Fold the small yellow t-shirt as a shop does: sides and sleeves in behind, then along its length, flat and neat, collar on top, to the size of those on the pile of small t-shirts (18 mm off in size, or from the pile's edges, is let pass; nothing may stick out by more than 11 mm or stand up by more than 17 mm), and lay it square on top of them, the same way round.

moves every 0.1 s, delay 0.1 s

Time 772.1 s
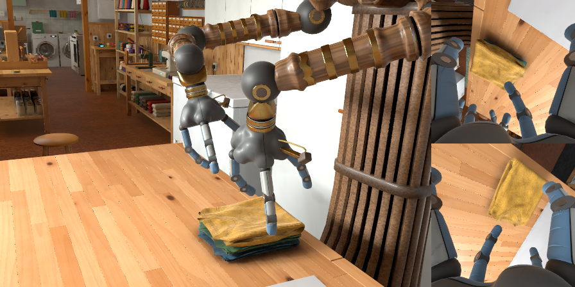C516 R501590538525596486503485401196t500358658i614500677m500620674r483500678e482516652 L528590491508593536510535407195t500641658i614500677m500379673r482500679e620488453

Lr494500500
Li485500505r494500500
Li485500504r495500500
Li485500503
Li485500503
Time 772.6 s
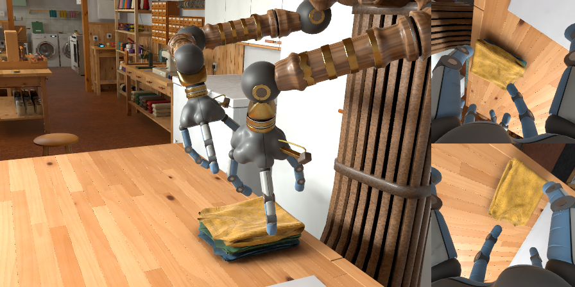C516 R501590538525596486503485401196t500358658i614500677m500620674r483500678e482516652 L528590491508593536510535407195t500641658i591500684m500379673r473500679e620488453

Li485500502
Li485500501
Li485500501
Li485500500
Li485500500
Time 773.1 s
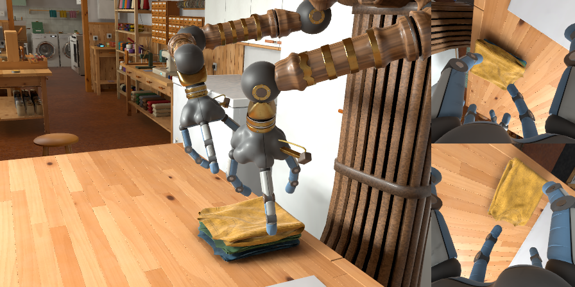C516 R501590538525596486503485401196t500358658i614500677m500620674r483500678e482516652 L528590491508593536510535407195t500641658i567500686m500379673r473500679e620488453

Li485500499
L502500501i485500498
L503501501i485500498
L505503502500499500500i485500497
L507504502499497501500i486500497
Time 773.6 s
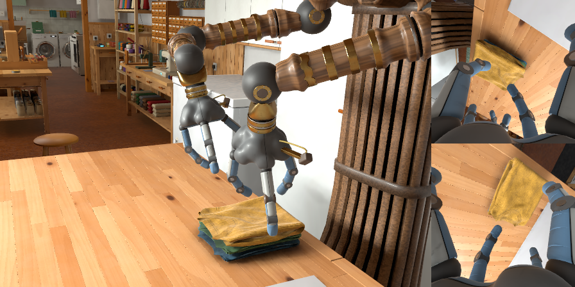C516 R501590538525596486503485401196t500358658i614500677m500620674r483500678e482516652 L529592492507593536511535407195t500641658i544500683m500379673r473500679e621489453

L509506502499497501500i486500496
L510508503499497501500i488500497e506502498
L512510503499496501500i489500497e507502498
L514512503499495501500e511503497
L515514503499495501500i496500499e511506497
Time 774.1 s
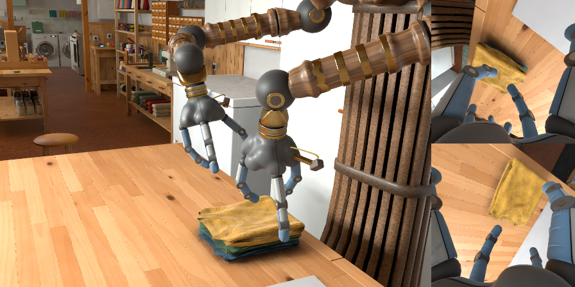C516 R501590538525596486503485401196t500358658i614500677m500620674r483500678e482516652 L535597493503594534518533407195t500641658i528500679m500379673r473500679e627489451

L514512503498495502500e512502497
L514513504498494502500e510505497
R501499501 L512513504499494502500e510504498
L512514504499494501500
L511514504498495501500
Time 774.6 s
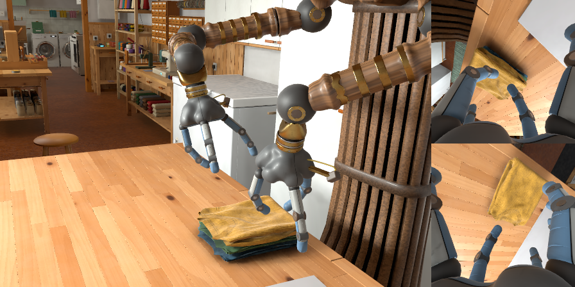C516 R501590538525596486503485401196t500358658i614500677m500620674r483500678e482516652 L542605494497595532527531409195t500641658i527500679m500379673r473500679e634490449

L509512503498495502500
L509512503499494502500
L507512503499494502500
L506513503498495501500
L505513502498495501500e499503500
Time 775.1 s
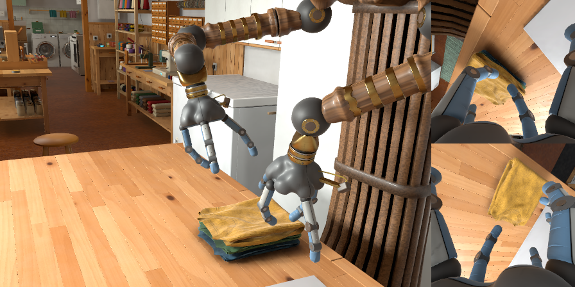C516 R501590537525596486503485401196t500358658i614500677m500620674r483500678e482515652 L545612494491595529535530411195t500641658i527500679m500379673r473500679e638492448

L503512502499495502500e497503499
Re500502498 L502512502499496501500e497507500
L501511502e495509501
L501512502
L500513503
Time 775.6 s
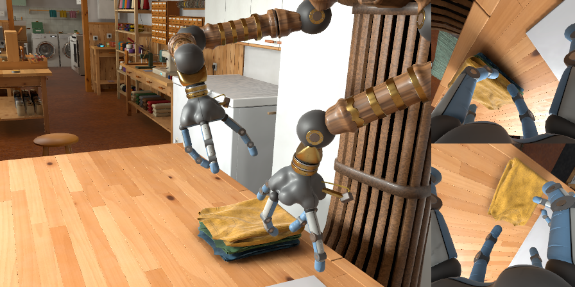C516 R501590538525596486503485401196t500358658i614500677m500620674r483500678e482516652 L546619495488596527539529413195t500641658i527500679m500379673r473500679e638494449

L500512503
L499510502
L499508503
L500507503
L500505503
